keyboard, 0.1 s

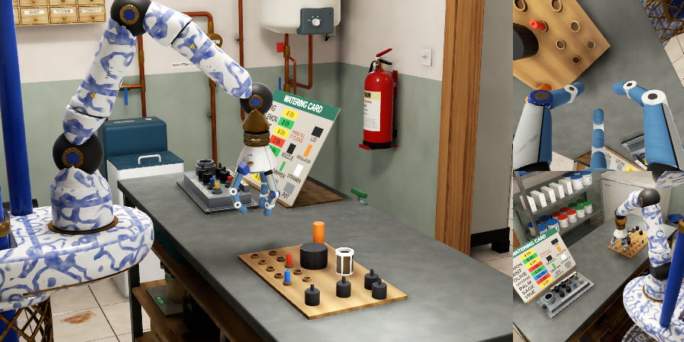R -5 514 1648, 0 100 2, -66 -1 75, 49, tips 0 -32 146, 28 16 146, -28 16 147. Base. Camera 620, 0 25 97, 100 2 0

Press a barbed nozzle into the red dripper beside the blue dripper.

> d9 f2 s27
